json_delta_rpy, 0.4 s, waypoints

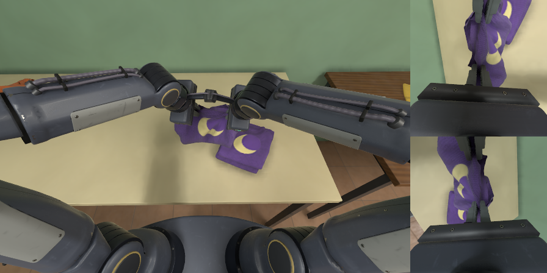R 427 -77 261, 54 13 -83, 84 -13 53, 7. L 444 29 260, 48 -28 -83, -84 13 -53, 8. Base. Head 0 54. Camera 44 0 680, 58 0 -81, 0 -100 0

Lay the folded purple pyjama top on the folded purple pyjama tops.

{"right": {"position": {"x": -30.1, "y": -50.0, "z": 0.0}, "rotation": {"roll": 0.1, "pitch": 0.9, "yaw": -6.8}}, "left": {"position": {"x": -20.1, "y": -50.0, "z": 0.0}, "rotation": {"roll": 0.1, "pitch": 0.6, "yaw": -6.8}, "grip": 0.04}, "base": {"forward": 0.2, "left": 0.3, "turn_left": 0.0}}
